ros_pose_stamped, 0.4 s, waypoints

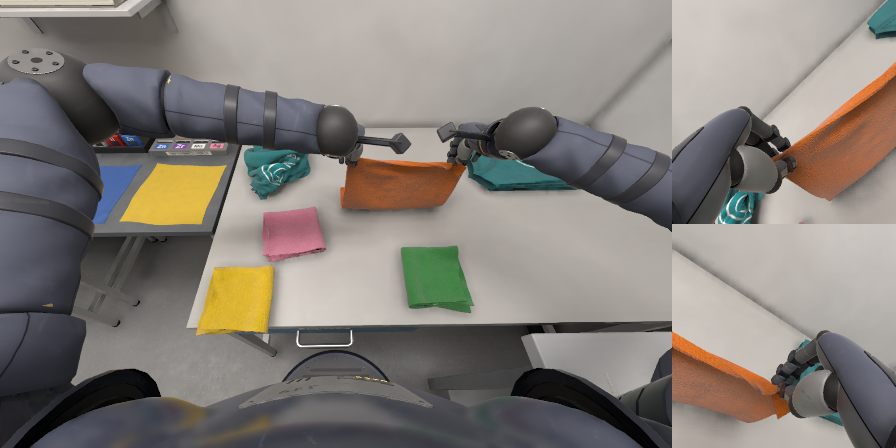R 570 -281 1027, 17 -2 -99, 98 -13 17, 0, tips 12 48 121, 22 54 125, 6 59 127, -12 49 122, -28 50 109. L 569 -41 1026, 16 -4 -99, -97 20 -17, 0, tips 19 -46 122, 21 -60 127, 3 -50 123, -12 -48 122, -28 -50 109. Base. Head 0 56. Camera 121 0 1428, 56 0 -83, 0 -100 0
right_pose: {position: {x: 0.5699, y: -0.2806, z: 1.0266}, orientation: {x: 0.750, y: 0.656, z: 0.056, w: 0.062}}
right_gripper: {position: 0.0000}
right_thumb: {thumb_x: 0.0115, thumb_y: 0.0479, thumb_z: 0.1207}
right_index: {index_x: 0.0218, index_y: 0.0542, index_z: 0.1254}
right_middle: {middle_x: 0.0057, middle_y: 0.0589, middle_z: 0.1271}
right_ring: {ring_x: -0.0124, ring_y: 0.0488, ring_z: 0.1218}
right_little: {little_x: -0.0281, little_y: 0.0504, little_z: 0.1094}
left_pose: {position: {x: 0.5686, y: -0.0410, z: 1.0261}, orientation: {x: -0.629, y: 0.773, z: -0.067, w: 0.051}}
left_gripper: {position: 0.0000}
left_thumb: {thumb_x: 0.0187, thumb_y: -0.0463, thumb_z: 0.1217}
left_index: {index_x: 0.0214, index_y: -0.0599, index_z: 0.1269}
left_middle: {middle_x: 0.0027, middle_y: -0.0496, middle_z: 0.1233}
left_ring: {ring_x: -0.0125, ring_y: -0.0480, ring_z: 0.1216}
left_little: {little_x: -0.0278, little_y: -0.0500, little_z: 0.1094}
base: {forward: 0.0000, left: 0.0000, turn_left: 0.000}
head: {pan: -0.001, tilt: 0.976}

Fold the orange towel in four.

right_pose: {position: {x: 0.5368, y: -0.2820, z: 0.9976}, orientation: {x: 0.751, y: 0.657, z: 0.045, w: 0.052}}
right_thumb: {thumb_x: 0.0204, thumb_y: 0.0795, thumb_z: 0.1005}
right_index: {index_x: 0.0193, index_y: 0.0312, index_z: 0.1134}
right_middle: {middle_x: 0.0047, middle_y: 0.0424, middle_z: 0.1192}
right_ring: {ring_x: -0.0124, ring_y: 0.0496, ring_z: 0.1218}
right_little: {little_x: -0.0279, little_y: 0.0514, little_z: 0.1094}
left_pose: {position: {x: 0.5357, y: -0.0412, z: 0.9976}, orientation: {x: -0.630, y: 0.774, z: -0.054, w: 0.041}}
left_thumb: {thumb_x: 0.0212, thumb_y: -0.0794, thumb_z: 0.1004}
left_index: {index_x: 0.0192, index_y: -0.0302, index_z: 0.1136}
left_middle: {middle_x: 0.0044, middle_y: -0.0423, middle_z: 0.1188}
left_ring: {ring_x: -0.0125, ring_y: -0.0479, ring_z: 0.1216}
left_little: {little_x: -0.0276, little_y: -0.0509, little_z: 0.1094}
base: {forward: 0.0005, left: 0.0000, turn_left: 0.000}
